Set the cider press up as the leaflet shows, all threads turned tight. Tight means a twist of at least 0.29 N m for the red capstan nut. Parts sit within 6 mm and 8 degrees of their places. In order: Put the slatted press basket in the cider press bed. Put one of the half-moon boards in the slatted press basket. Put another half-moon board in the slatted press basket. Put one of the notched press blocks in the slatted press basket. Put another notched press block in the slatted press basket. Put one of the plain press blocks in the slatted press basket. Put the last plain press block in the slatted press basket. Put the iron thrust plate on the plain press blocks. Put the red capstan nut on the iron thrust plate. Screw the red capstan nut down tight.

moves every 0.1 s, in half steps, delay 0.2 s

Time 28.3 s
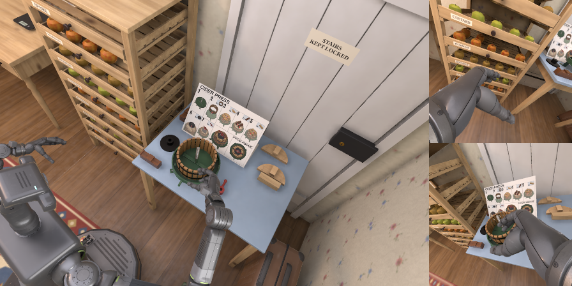C556 R512731358433557548558500581063t515507627i522587628m504583628r486551609l474559605e509745251 L340801416581557485482500402096t515512623i521394624m504394625r487393622l472396602e288793325

Rl501498479
Rr500499493l501501492
Rr500500495l500500497
Rl500501497 B503499501
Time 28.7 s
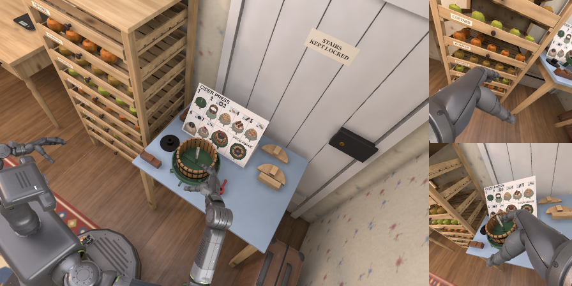C556 R512731358433557548558500581096t515489623i523606624m506606625r490540571l479538563e509745251 L340801416581557485482500402096t515512623i521394624m504394625r487393622l472396602e288793325

B510495504
B519489508
B529484512
B539479515
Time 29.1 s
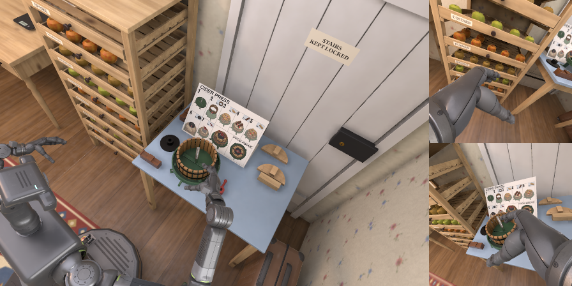C556 R513730360433557547557499582096t515488623i523606624m506606625r490540566l479539560e510745252 L341801417581557486483500402096t515512623i521394624m504394625r487393622l472396602e289793325

L506498502500500502500 B547475518
B553472521
B557470523
B560468524
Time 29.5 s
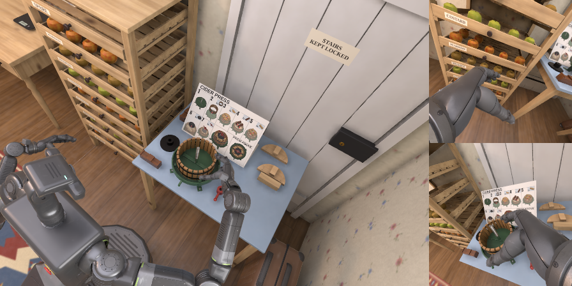C556 R529731373431557544554500584096t515488623i523606624m506606625r490540566l479539560e528745264 L353801422581557490487500401096t515512623i521394624m504394625r487393622l472396602e304793328

B562467525
B562468525
B559470524
B555471522
